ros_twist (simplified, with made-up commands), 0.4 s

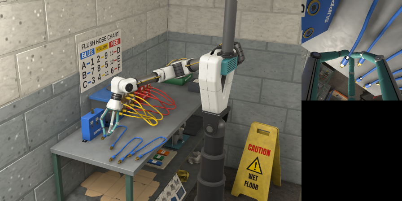R 592 112 59, 4 37 -93, -97 -21 -13, 3, tips 0 -14 199, 0 2 198, -6 3 196. Base. Camera -619 1538 1027, 50 -78 -38, -84 -55 1

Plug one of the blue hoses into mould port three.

twist: {linear: {x: 0.045, y: -0.243, z: 0.096}, angular: {x: -0.03, y: 0.19, z: -1.15}}
gripper: {position: 0.040}
thumb: {thumb_x: 0.000, thumb_y: 0.009, thumb_z: -0.005}
index: {index_x: -0.009, index_y: -0.005, index_z: -0.009}
middle: {middle_x: 0.012, middle_y: -0.007, middle_z: -0.007}
cmd_vel: {linear: {x: 0.000, y: 0.000}, angular: {z: 0.000}}
